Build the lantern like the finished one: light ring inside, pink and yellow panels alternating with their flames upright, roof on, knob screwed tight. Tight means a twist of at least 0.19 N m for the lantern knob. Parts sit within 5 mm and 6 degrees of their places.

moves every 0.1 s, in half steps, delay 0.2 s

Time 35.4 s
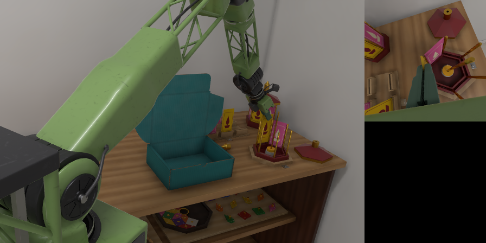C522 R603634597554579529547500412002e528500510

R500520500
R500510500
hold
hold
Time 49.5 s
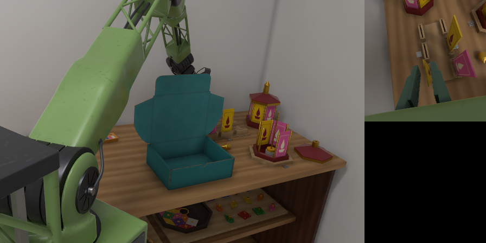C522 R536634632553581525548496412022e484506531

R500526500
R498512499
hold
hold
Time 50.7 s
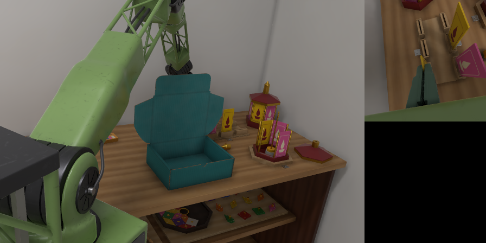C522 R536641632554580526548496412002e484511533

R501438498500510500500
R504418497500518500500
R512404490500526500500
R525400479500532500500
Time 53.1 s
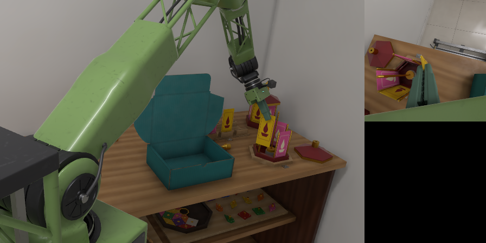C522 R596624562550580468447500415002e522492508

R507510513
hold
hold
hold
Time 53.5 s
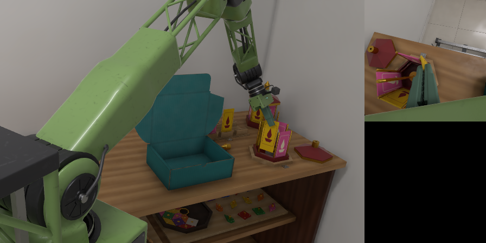C522 R600630566551580468447500415002e526501512

R504506505
R506516510
R506524510
R505526507
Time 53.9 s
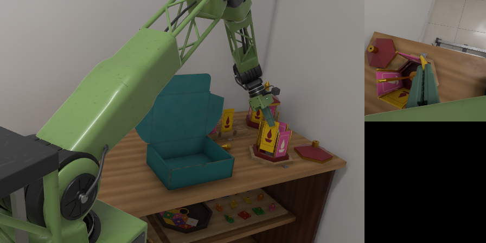C522 R601631566551580468447500415002e526502512

R503528504
R502530501
R500526500
R500520500
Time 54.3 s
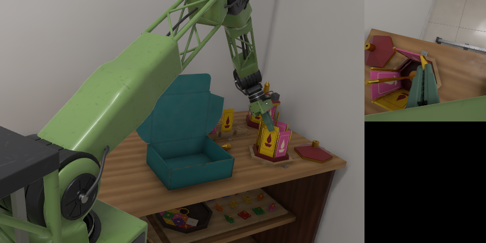C522 R602637568551580468447500415002e527507514

hold
R500504500
hold
hold
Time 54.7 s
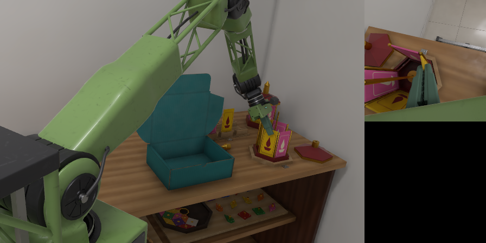C522 R602640568551580468447500415002e528509515

hold
hold
R500500500500500500516
hold
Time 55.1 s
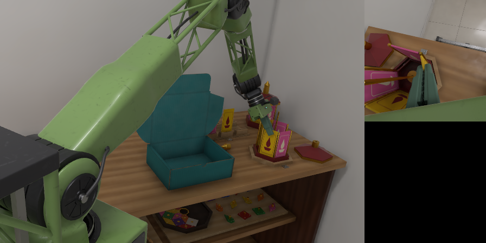C522 R602640568551580468447500415002e528509515

hold
hold
hold
hold
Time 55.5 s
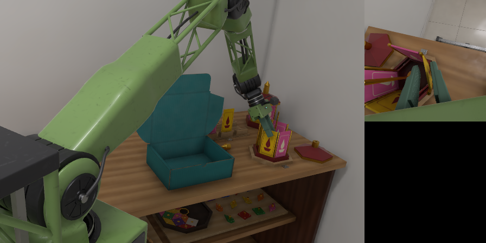C522 R602640568551580468447500415022e528509515

R500486500
R500470500
R497442501
R493420505
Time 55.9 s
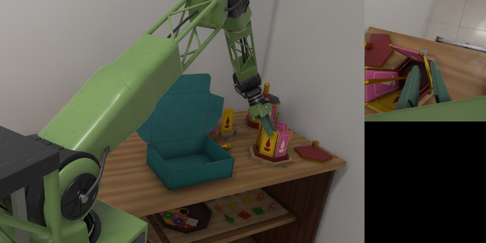C522 R602638568551580468447500415022e528509515

R480408512
R468410522
R455424535498492499500
R448440543500484500500
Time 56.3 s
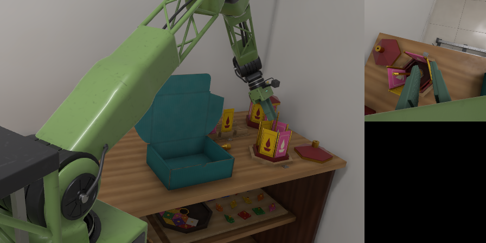C522 R599621569551580468447500415022e524499511

R444458547500476500500
R442470551498468499500
R438482553497464501500
R435490556499464502500
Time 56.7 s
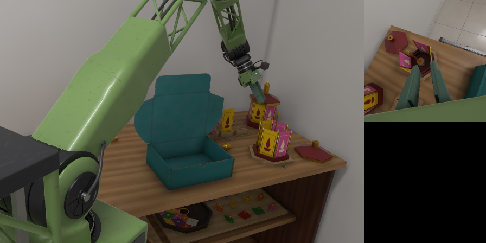C522 R587609579555580476460500408022e514490510

R435498554499464502500
R435508554500464500500
R435516556500464500500
R435520554499464502500
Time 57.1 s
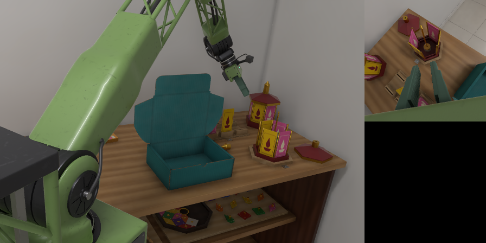C522 R573607591559580490486498401022e504486512

R436528552499464502500
R440536550497464501500
R443544549497464501500
R449552546500464500500
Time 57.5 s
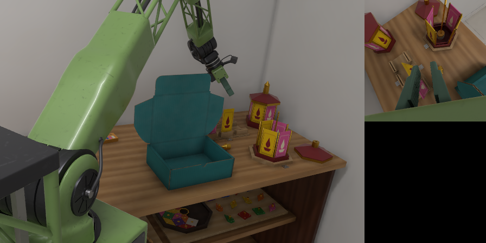C522 R559613602559580506513497401022e495486515

R459562535502464501500
R468566526499468502500
R484554514499478502500
R493538505500488500500
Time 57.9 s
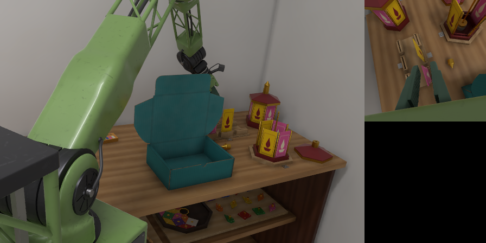C522 R548625611556580520539496408022e491490519

R500516500
hold
hold
hold
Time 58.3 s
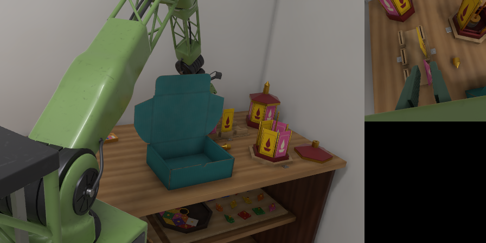C522 R547632612554581525546496412022e491495522

hold
R500510500499498502500
R500520500
R500532500
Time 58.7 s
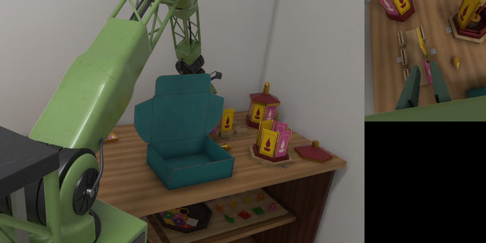C522 R547632612554581525547496412022e491495522

R500538500
R500532500
R500522500
R500512500
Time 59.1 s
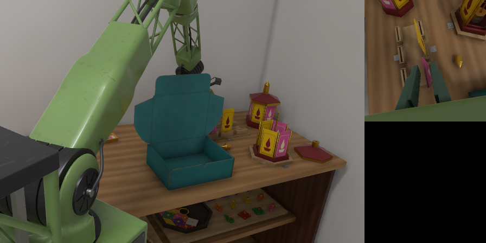C522 R547639612553581525547496412022e492499524

hold
hold
R500500500502498501478
hold
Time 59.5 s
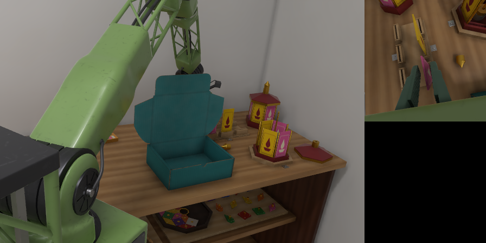C522 R547641612553581525547496412022e493501525

R500500500500500500500
hold
hold
hold
